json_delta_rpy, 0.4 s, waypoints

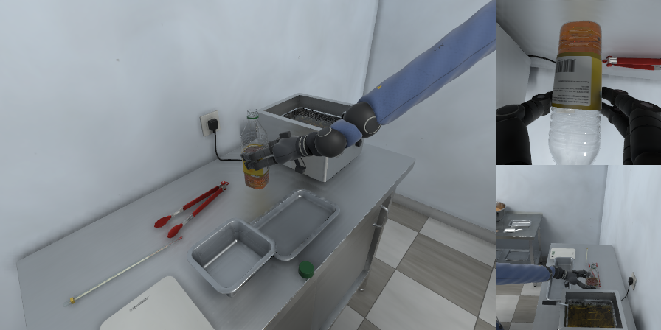R 1029 -138 130, 91 13 -40, -14 99 0, 71, tips 0 -48 176, 15 45 178, -15 46 178. Camera 503 351 551, 64 -54 -54, -68 -73 -8

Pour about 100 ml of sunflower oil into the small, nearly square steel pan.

{"arm": {"position": {"x": -9.0, "y": 17.0, "z": 51.2}, "rotation": {"roll": -3.3, "pitch": -0.2, "yaw": 3.8}, "grip": 0.37, "thumb": {"thumb_x": 0.0, "thumb_y": 20.9, "thumb_z": -3.8}, "index": {"index_x": 0.0, "index_y": -17.7, "index_z": -3.0}, "middle": {"middle_x": 0.0, "middle_y": -16.7, "middle_z": -2.9}}}
